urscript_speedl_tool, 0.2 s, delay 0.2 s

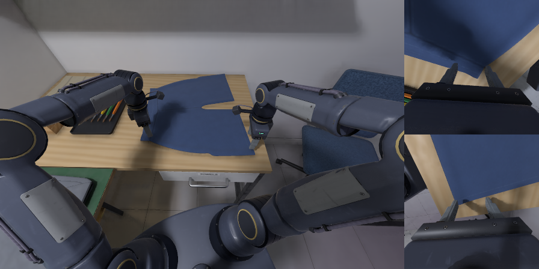R 202 488 360, 0 100 0, 11 0 99, 65. L -235 489 421, 0 100 0, 36 0 -93, 65. Base. Head -17 52. Camera 1337, 0 79 62, 100 0 0

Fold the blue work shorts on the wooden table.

speedl(in_tool([0.025, -0.029, 0.007, -0.04, 0.00, -0.46]), a=5) # right
rq_move(111) # right
speedl(in_tool([-0.035, -0.014, 0.007, -0.01, 0.01, 0.56]), a=5) # left
rq_move(111) # left
set_base([0.000, 0.000, 0.00])
set_head([0.00, 0.00])
